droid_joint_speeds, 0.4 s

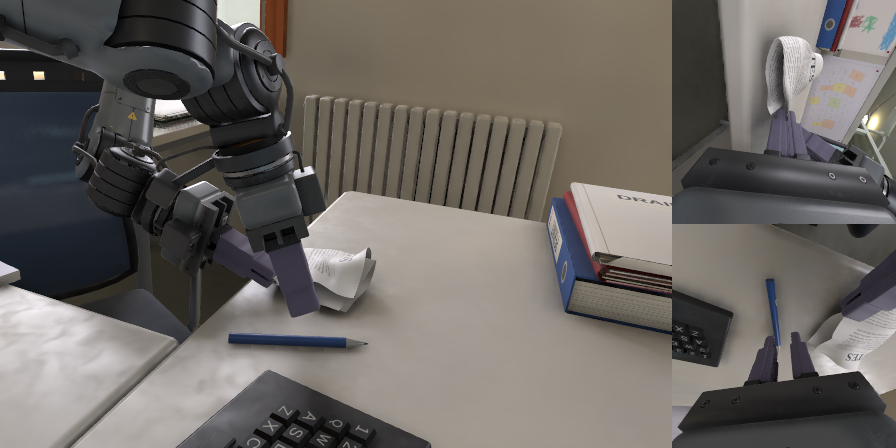R joints 22 23 -43 78 -40 -54 61, 506 -137 51, 31 8 -95, -34 94 -3, 22. L joints 28 -4 -122 43 58 -43 -19, 449 -59 28, 92 -18 -34, 33 -6 94, 2. Torso joints 529. Base. Camera 599 -557 291, -14 92 -36, 98 18 7

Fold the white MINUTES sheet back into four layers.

[0.28, -0.16, -0.09, -0.19, -0.65, 0.01, -0.40, 0.90, 0.00, 0.00, 0.00, 0.00, 0.00, 0.00, 0.00, 0.95, 0.000, 0.000, 0.000, 0.000]
